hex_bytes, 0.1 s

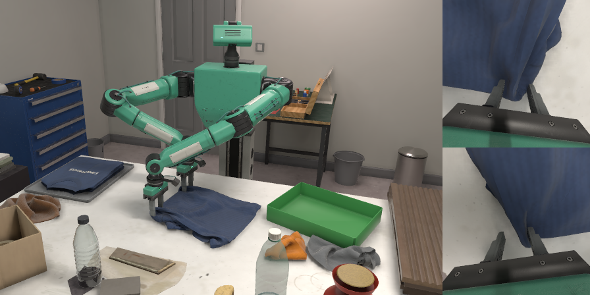R -143 849 1733, 0 100 1, -47 1 -88, 45. L -253 850 1511, 0 100 1, -45 1 -89, 45. Base. Camera 1687, 1 35 94, 100 -2 0

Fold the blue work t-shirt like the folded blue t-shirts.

8057FD7CD80080080097380980A7C580080080097D800800800
